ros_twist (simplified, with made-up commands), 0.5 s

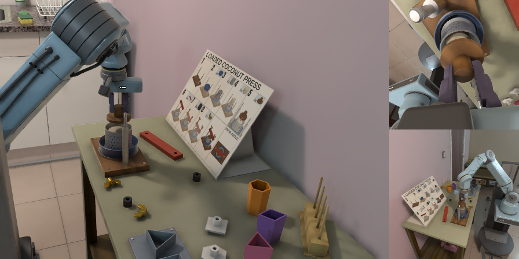R 325 -390 161, 0 0 -100, -25 -97 0, 25. Camera -684 -166 612, 81 -39 -44, -39 -92 8

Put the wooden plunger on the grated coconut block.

twist: {linear: {x: 0.002, y: 0.005, z: -0.051}, angular: {x: 0.00, y: 0.00, z: 0.00}}
gripper: {position: 0.022}
